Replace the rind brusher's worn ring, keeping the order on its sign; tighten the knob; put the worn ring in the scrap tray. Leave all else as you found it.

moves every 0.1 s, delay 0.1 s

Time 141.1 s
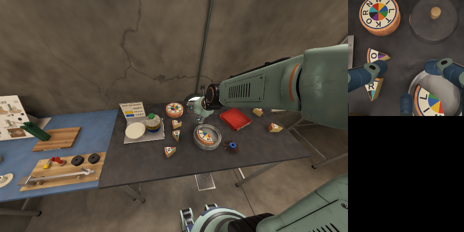C547 R534609359489584553587534464053t500465646i530517646m470518647e550508255

R546513478489510501500
R545513477488510499500
R546513476486511498500
R545513476486511498500
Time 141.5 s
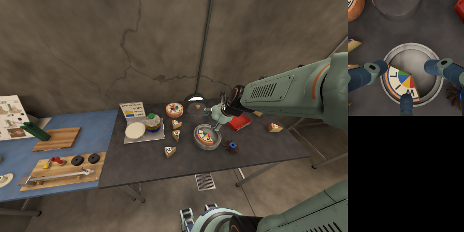C547 R556615348495592539578528445053t500465646i530517646m470518647e551507254

R544514477487510498500
R543517478487510498500
R542520479486510498500
R534528483485508499500
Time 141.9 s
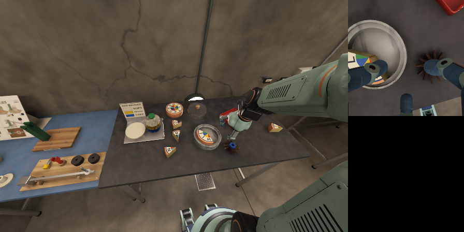C547 R576622338501598522569515429053t500465646i530517646m470518647e553509261

R523535489485505500500
R513532494488503501500
R505524498491501501500
R501514499
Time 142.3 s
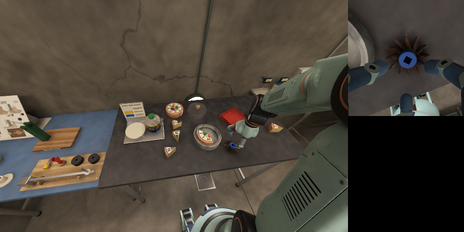C547 R584635332500600503563502423053t500465646i530517646m470518647e559513275

hold
R500500500500500500500
hold
R500501500t500503500i498499500m503498500
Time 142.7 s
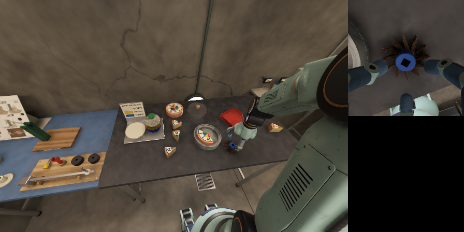C547 R584637333500600500564500423053t500465646i530517646m470518647e560514276

R500509501t500504500i496498500m504497500
R500519501t500504500
R500523502t500504500i496498500m504497500
R500522502t500504500i497498500m504497500
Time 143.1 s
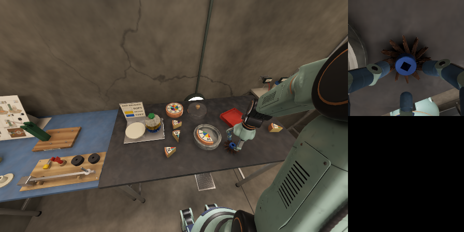C547 R584641333500600500564500423046t500469646i528516646m474516647e561515279

R500514501t500504500i497498500m504497500
R500505500t500504500i497498500m504498500
R500501500t500504500i497498500m504498500
Rt500504500i497498500m504498500
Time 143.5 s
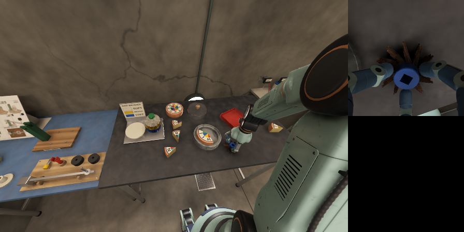C547 R584647333500600500564500423036t500474646i524513646m478512647e562518284

Rt500504500i497498500m504498500
Rt500504500i501501500m504497500
Rt500507497i491495496m510494495
Rt500517492i477487488m523487486
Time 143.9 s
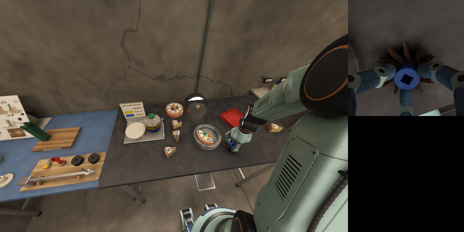C547 R584647333500600500564500423031t500477647i523513646m481511647e562518284

Rt500522488i471484482m528484480
Rt500518491i476486486m523486485
Ri476486486
Rt500519491m524487485
